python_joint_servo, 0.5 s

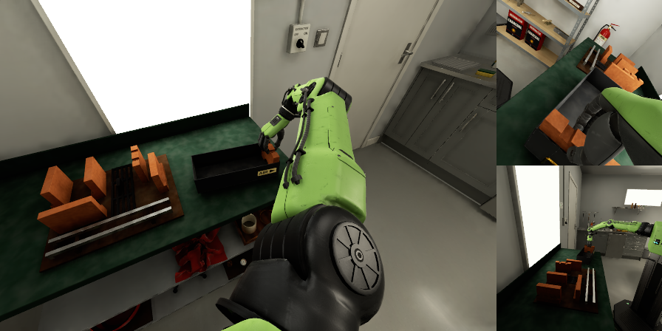R joints -60 101 38 83 55, 308 -645 114, 0 1 -100, 58 82 1, 19, tips 16 31 124, 21 66 125, 4 64 125, -13 61 122. Torso joints 702. Base. Head -60 45. Camera 91 -73 620, 35 -62 -70, -87 -49 0
arm.servo_j([-1.043, 1.771, 0.656, 1.452, 0.962])
arm.gripper.move(0.019)
arm.move_thumb(0.016, 0.031, 0.124)
arm.move_index(0.021, 0.066, 0.125)
arm.move_middle(0.004, 0.064, 0.125)
arm.move_ring(-0.013, 0.061, 0.122)
torso.move(0.702)
base.move(0.000, 0.000, 0.000)
head.move(-1.054, 0.781)

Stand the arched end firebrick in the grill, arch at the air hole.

arm.servo_j([-1.049, 1.770, 0.653, 1.447, 0.957])
arm.gripper.move(0.007)
arm.move_thumb(0.017, 0.030, 0.124)
arm.move_ring(-0.013, 0.062, 0.122)
